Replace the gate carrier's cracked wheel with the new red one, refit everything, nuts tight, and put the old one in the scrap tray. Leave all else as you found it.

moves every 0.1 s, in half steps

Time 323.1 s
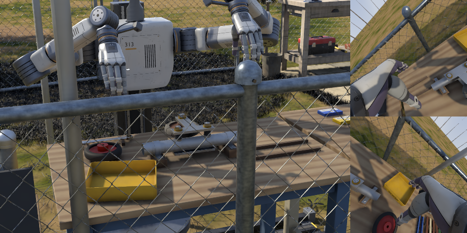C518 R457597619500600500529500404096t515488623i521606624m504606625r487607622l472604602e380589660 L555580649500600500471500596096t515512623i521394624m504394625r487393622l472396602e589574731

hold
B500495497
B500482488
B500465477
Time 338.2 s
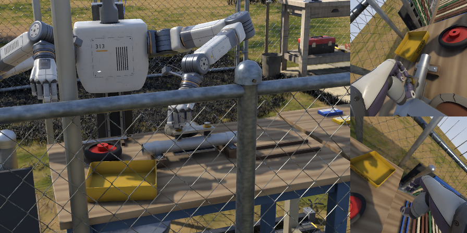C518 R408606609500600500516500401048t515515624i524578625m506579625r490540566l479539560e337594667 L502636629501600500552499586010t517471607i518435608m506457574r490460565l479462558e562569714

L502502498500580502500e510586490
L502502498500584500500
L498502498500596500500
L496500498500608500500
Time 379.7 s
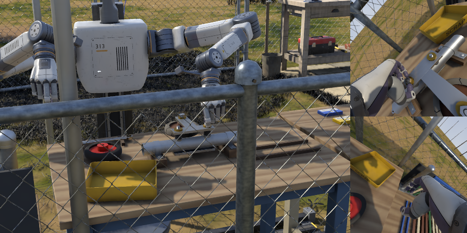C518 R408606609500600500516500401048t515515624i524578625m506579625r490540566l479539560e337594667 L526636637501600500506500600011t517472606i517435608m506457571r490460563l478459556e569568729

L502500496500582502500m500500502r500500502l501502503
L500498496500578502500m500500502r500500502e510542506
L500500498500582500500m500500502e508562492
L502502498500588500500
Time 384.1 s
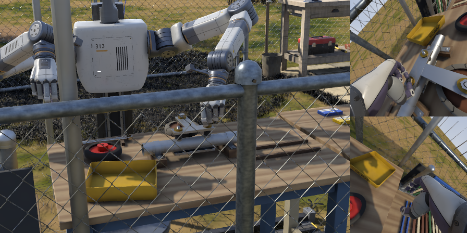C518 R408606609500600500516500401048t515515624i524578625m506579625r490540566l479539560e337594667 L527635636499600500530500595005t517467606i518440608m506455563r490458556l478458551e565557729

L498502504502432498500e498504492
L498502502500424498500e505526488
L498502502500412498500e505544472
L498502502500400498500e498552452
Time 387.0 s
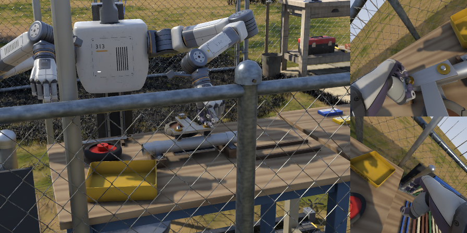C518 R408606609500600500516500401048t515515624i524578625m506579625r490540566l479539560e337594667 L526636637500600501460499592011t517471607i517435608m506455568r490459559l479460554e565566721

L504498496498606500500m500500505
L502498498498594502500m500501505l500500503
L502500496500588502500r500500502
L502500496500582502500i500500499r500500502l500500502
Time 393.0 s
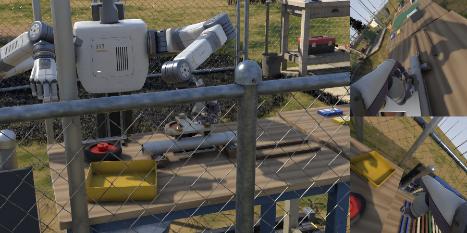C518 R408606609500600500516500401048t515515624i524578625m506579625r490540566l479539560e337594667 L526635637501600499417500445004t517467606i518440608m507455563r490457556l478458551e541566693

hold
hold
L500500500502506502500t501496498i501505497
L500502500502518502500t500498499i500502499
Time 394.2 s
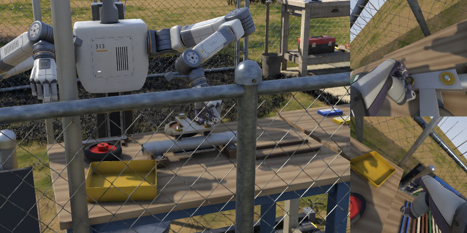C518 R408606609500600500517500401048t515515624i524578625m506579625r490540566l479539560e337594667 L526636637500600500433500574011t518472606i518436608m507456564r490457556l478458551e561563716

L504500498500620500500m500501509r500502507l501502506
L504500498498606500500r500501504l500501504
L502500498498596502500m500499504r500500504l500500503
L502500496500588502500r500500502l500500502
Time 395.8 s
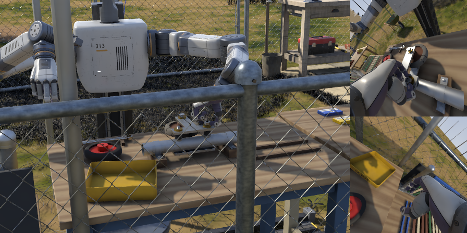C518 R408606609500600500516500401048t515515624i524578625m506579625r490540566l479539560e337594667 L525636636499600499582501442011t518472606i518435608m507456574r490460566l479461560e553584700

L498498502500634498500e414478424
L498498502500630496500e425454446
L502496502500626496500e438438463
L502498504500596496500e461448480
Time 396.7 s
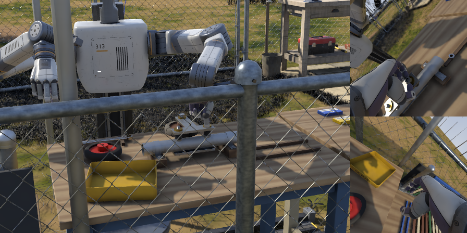C518 R408606609500600500516500401048t515515624i524578625m506579625r490540566l479539560e337594667 L525636636500600500498500400011t518472606i518435608m507456574r490460566l479461560e537574688

L500500500
Lt500495500i500505500
L500500500500504500500
L500500500500506500500i500505500
Lt500499500i500500499
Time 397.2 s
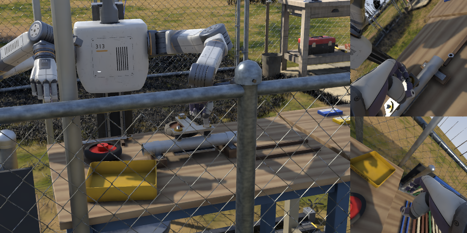C518 R408606609500600500516500401048t515515624i524578625m506579625r490540566l479539560e337594667 L525636637500600500496500400006t518468606i518438608m507456574r490460566l479461560e537574688

Lt500500499i501503498r500500499l500500499
L500500500500494500500t500498498i501505497m500500497r500500497l500500498
L500500500500478500500t500495497i501507497l501500497
L500500498498436500500m500500497r500500497
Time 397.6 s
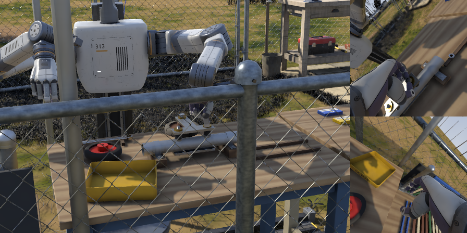C518 R408606609500600500516500401048t515515624i524578625m506579625r490540566l479539560e337594667 L525636637500600500500500400005t518468606i518440607m507456572r490460564l479461558e537574688

L502500496498396500500t501494498i501507498m500500497r500500497l501499497e533516518
L502500496500372500500m500500497r500500497
L502498498500368500500m500500497r500500497l500500498e569500555
L504500498500368502500m500500497r500500497l500500498
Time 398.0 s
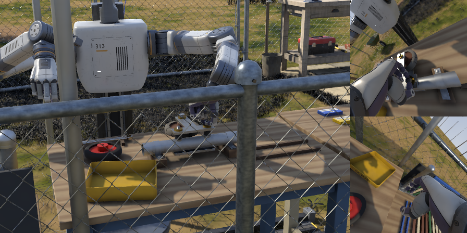C518 R408606609500600500516500401048t515515624i524578625m506579625r490540566l479539560e337594667 L525636636501600500568499427004t518467606i518440608m507456568r490460561l479460555e546577694

L504500498500366502500i501507497m500500497l500500498e589488594
L504500500498366502500m500500497r500499497l500499498
L504500500498366500500e577474610
L504500502498370500500m500499497l500499498
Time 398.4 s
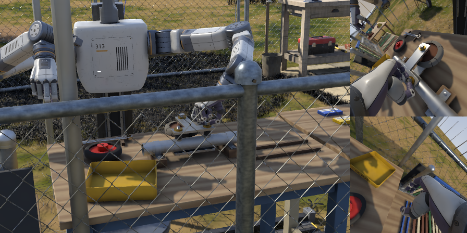C518 R408606609500600500516500401048t515515624i524578625m506579625r490540566l479539560e337594667 L526636636501600500600499507004t518467606i518440608m507456565r491460558l479460552e562574712

L502500502498376500500
L502500502498390502500r499499499l500499499e530464577
L500500502498406502500
L500500502498418500500
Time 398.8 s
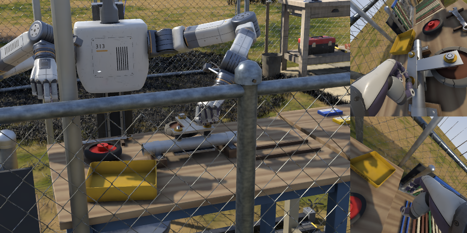C518 R408606609500600500516500401048t515515624i524578625m506579625r490540566l479539560e337594667 L526635636500600500569500573004t518467606i518440608m507455563r490459557l478459551e568567727

L500500502500424500500r500498499e483430515
L500500502500428500500e478434505
L500500502500434500500e482456499
L498500502500436500500e492486496
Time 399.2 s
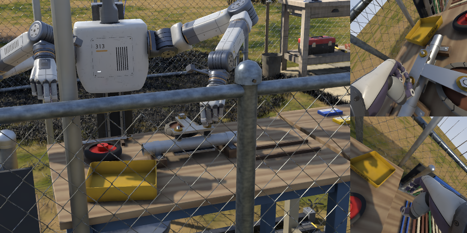C518 R408606609500600500516500401048t515515624i524578625m506579625r490540566l479539560e337594667 L527635636500600500528500596004t518467606i518440608m507455563r490457556l478459551e565556729

L498500502500430500500e500508492
L498502502500418500500e505532482
L500500502500408498500e504546468
L498500502502394498500e495556446
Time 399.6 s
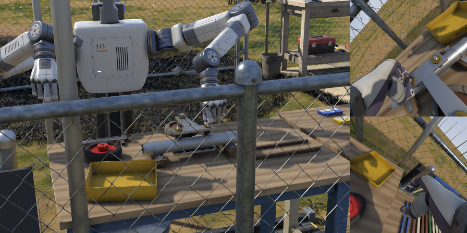C518 R408606609500600500516500401048t515515624i524578625m506579625r490540566l479539560e337594667 L526635637499600500477500597004t517467606i518440608m507455563r490457556l478459551e566561726

L498500502502382500500
L498500502500370500500
L496500500502364498500
L496500500502366498500e421496398
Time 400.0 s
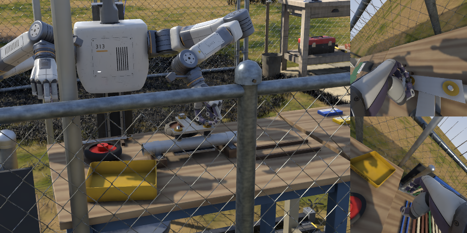C518 R408606609500600500516500401048t515515624i524578625m506579625r490540566l479539560e337594667 L526635637499600499414500551004t517467606i518440608m507455563r490457556l478459551e558564711

L496500500504364500500e417498406
L496500500502364500500
L496502500504364500500e429514431
L496500498504396500500e442504451
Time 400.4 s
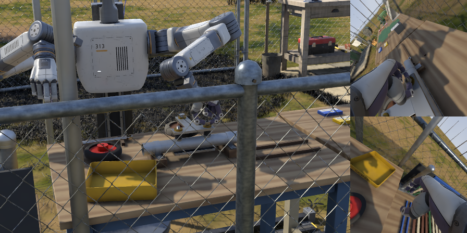C518 R408606609500600500516500401048t515515624i524578625m506579625r490540566l479539560e337594667 L526635637500600498406499465004t517467606i518440608m507455563r490457556l478459551e544565696

L498500498504442500500
L498500500
hold
hold
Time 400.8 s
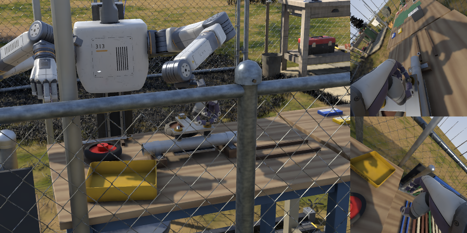C518 R408606609500600500516500401048t515515624i524578625m506579625r490540566l479539560e337594667 L526635637501600499418500443004t517467606i518440608m507455563r490457556l478459551e540565692

L500502498502506502500t501496498i501505498
L500502500500518500500t500499499i500502499
L502502500500558500500t500501500i500499500
L502502500500600500500t500504501i500497500e540474542
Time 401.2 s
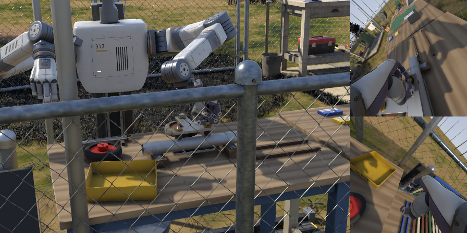C518 R408606609500600500516500401048t515515624i524578625m506579625r490540566l479539560e337594667 L526635637500600499414500449005t517467606i518439608m507455563r490457556l478459551e542564694

L504502500502628500500t500505502i500497500
L502500502500632500500t500504501e564476573
L502500500500634500500t500502499
L502500500500634500500t500500499i500498500m500500501e587526598
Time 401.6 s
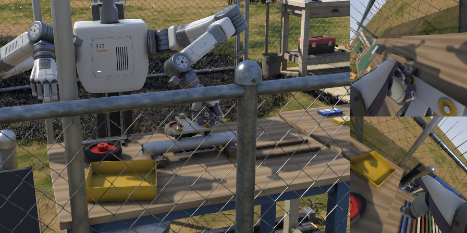C518 R408606609500600500517500401048t515515624i524578625m506579625r490540566l479539560e337594667 L526636637500600500404500528011t517472607i518436608m507455563r490457556l478459551e553560707

L502500498500634500500t500499499m500501505r500501502l501502503
L504502498500628500500m500502507r500502506l500502505
L504500498500618500500m500502507r500502504l500501504e552530586
L502500498498606502500i500500499m499500506l500500502
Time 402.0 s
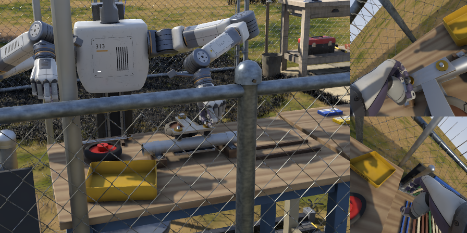C518 R408606609500600500517500401048t515515624i524578625m506579625r490540566l479539560e337594667 L526636637501600501468500595011t517471606i518434608m507457569r490459560l478460555e567567725

L500498496498596502500m499499504r500502503l500500502
L502500496500586502500m500499503
L502500496500582502500m500500502r500501503
L502500496500580502500r500500502l501500502e508540502
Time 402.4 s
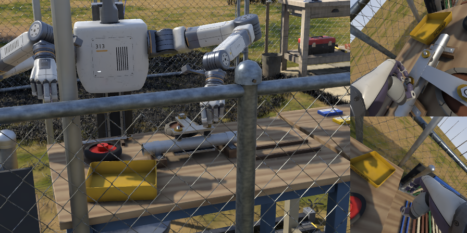C518 R408606609500600500516500401048t515515624i524578625m506579625r490540566l479539560e337594667 L526636636501600500521500598011t517471606i518434607m506456573r490461563l478460557e571571731

L500500496500584500500e506558490
L502500498500590500500r500500502
L500502498500594500500r500499501l500500501
L498500498500604500500r500499501
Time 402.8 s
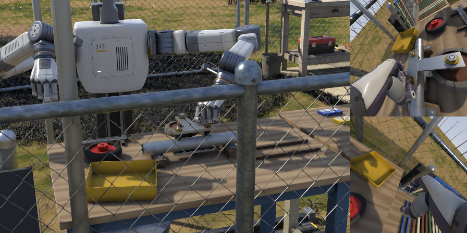C518 R408606609500600500516500401048t515515624i524578625m506579625r490540566l479539560e337594667 L527636636500600500570499572011t517471606i518434607m506457574r490461565l479461559e570580727

L494500498500614500500
L496500498500626500500e445514401
L496502500500628500500
L496500500500632500500e419500390
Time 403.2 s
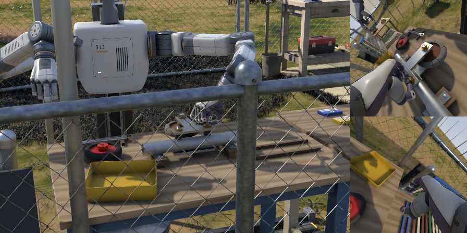C518 R408606609500600500516500401048t515515624i524578625m506579625r490540566l479539560e338595666 L526636636500600500600500493011t517471606i518434607m506457574r490460566l478461559e561584710

L496498502500634500500
L496500502500628498500
L498502502502618496500e423492432
L500500502502610496500e431462447
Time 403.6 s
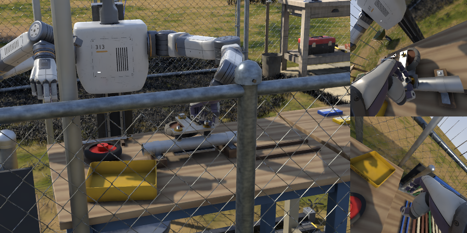C518 R408606608500600500516500401048t515515624i524578625m506579625r490540566l479539560e337595666 L525636636499600499563500422011t517471606i518434607m506457574r490460566l478461559e546584694

L500498502500616496500e438436461
L502498504500608496500e453438474
L500498502500574498500
hold
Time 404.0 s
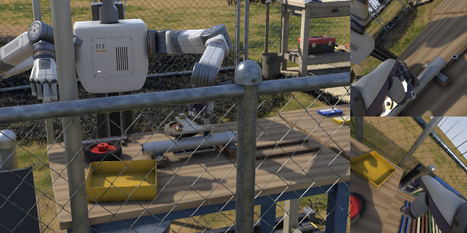C518 R408606609500600500516500401048t515515624i524578625m506579625r490540566l479539560e337594667 L525636637500600500505500400011t517471606i518434607m506457574r490460566l478461559e537574688

hold
hold
L500500500500500498500t500499500
L500498500500506498500t500495500i500505500
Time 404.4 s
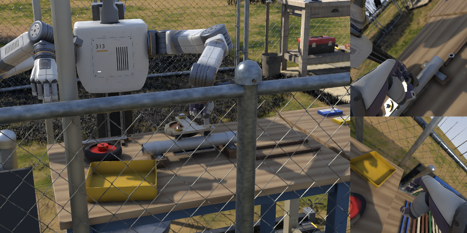C518 R408606609500600500516500401048t515515624i524578625m506579625r490540566l479539560e337594667 L525636636500600500498500400011t517471606i518434607m506457574r490460566l478461559e537574688

L500500500500510500500
L502500500500508500500
L500500500500502500500t500502500
L500500500500494500500t500500499i500503499m500500499
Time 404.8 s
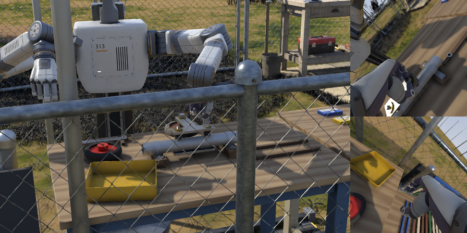C518 R408606609500600500516500401048t515515624i524578625m506579625r490540566l479539560e337594667 L525636636500600500494500400006t517468606i518438608m506457574r490460566l478461559e537574688

L500500500500480500500t501495497i501507497m500500497r500500497l501500498
L502500498500442500500t501491496i502509495e510508508
L502500496500402500500m500500497r500500497l501500497
L502500496500376500500t501491497i502509496m500500497r500500497e546510534
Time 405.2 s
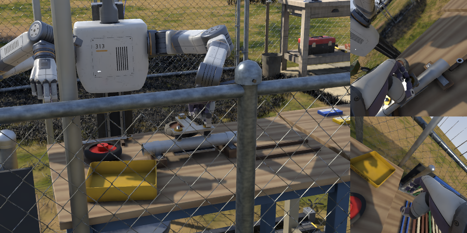C518 R408606609500600500516500401048t515515624i524578625m506579625r490540566l479539560e337594667 L525636636501600500527500404003t517467605i519440607m506457571r490460563l479460557e539576689

L504500498498366500500m500500497r500500497l500500498
L504498498498368500500m500500497r500500497l500500498e582492572
L504498498498364502500t502492496m500500497r500500497l500500498
L504500500498364502500m500500497l500499498e589484602
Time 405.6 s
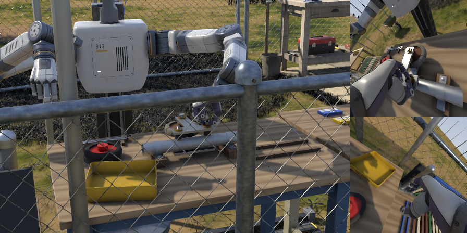C518 R408606609500600500516500401048t515515624i524578625m506579625r490540566l479539560e337594667 L526636636502600500591499459003t517466606i519440607m506457567r490460560l479460554e553575701

L504500500498366502500m500500497r500499498l500499498
L504500500498370502500e567476609
L502500502498374502500m500499498r499499498l500499498
L502500502498386502500e534462584
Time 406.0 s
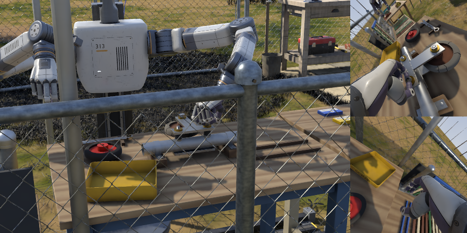C518 R408606609500600500516500401048t515515624i524578625m506579625r490540566l479539560e337594667 L526636636501600501591499542003t518466606i519440607m506457564r490459558l479459552e566571720

L500500502498400502500
L500500502498412500500m500499499r500498499
L500498502498422500500e485428521
L498498502498432500500e474424505
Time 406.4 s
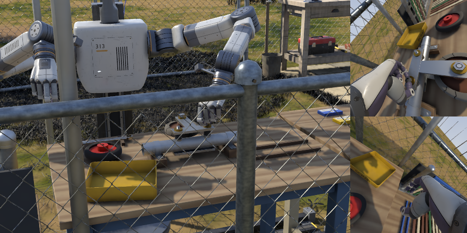C518 R408606609500600500516500401048t515515624i524578625m506579625r490540566l479539560e337594667 L527636636500600500550500587004t518466606i519440607m506455563r490458556l478459551e567562729

L498500502500438500500e478446497
L498500502502438500500e486474495
L498500502502436500500e496498492
L498500500500426500500e503520488
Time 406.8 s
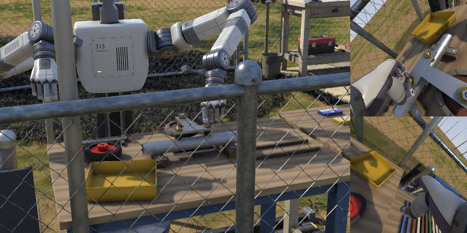C518 R408606609500600500516500401048t515515624i524578625m506579625r490540566l479539560e337594667 L527636636500600501511500599004t517466606i519440607m506455563r490457556l478459551e564555728

L498500500500418498500e507538478
L498500500500406498500e502548462
L498500500500392498500e487550437
L498500500500376498500
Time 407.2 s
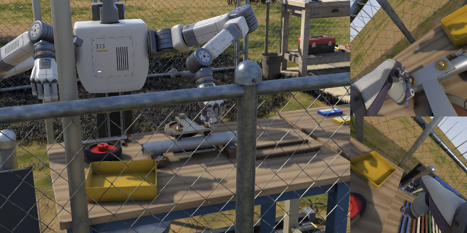C518 R408606609500600500516500401048t515515624i524578625m506579625r490540566l479539560e337594667 L527635637499600500454500589004t517466606i519440607m506455563r490457556l478459551e565563722

L498500500500368498500
L498500500502366500500e425492398
L496500498502364500500e419494404
L496500498502364500500e418498412
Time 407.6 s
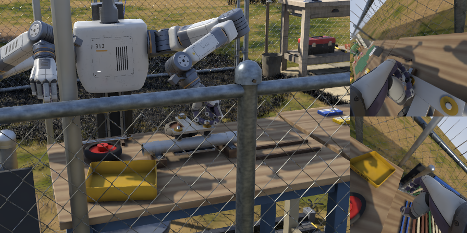C518 R408606609500600500516500401048t515515624i524578625m506579625r490540566l479539560e337594667 L526635637499600499405500532004t517467606i519440607m506455563r490457556l478459551e552563704

L496500498502366500500
L498500498504386500500
L498500498504430500500
hold
